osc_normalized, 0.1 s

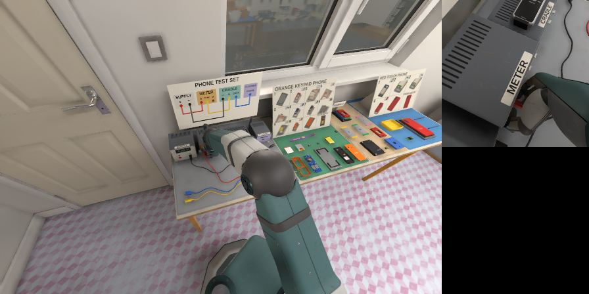R 253 632 22, -37 60 -71, 62 -41 -67, 13, tips 17 27 106, 18 67 108, 7 43 71. Base. Head 46 52. Camera -8 227 696, 43 44 -79, 72 -70 0

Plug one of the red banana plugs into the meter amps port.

[0.004, -0.028, 0.029, -0.004, 0.000, -0.008, 0.73, 0.000, 0.000, 0.000, 0.000, -0.006, 0.001, 0.000, 0.002, 0.006, 0.000, 0.000, 0.000, 0.000, 0.000]
